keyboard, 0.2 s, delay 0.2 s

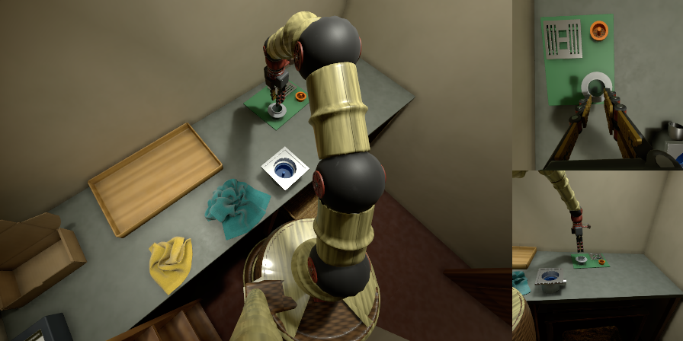R 96 783 721, 10 99 11, 71 1 -71, 26. Base. Head -6 65. Camera 927, 0 91 42, 100 0 0

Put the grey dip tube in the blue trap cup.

> f12 w5 k1
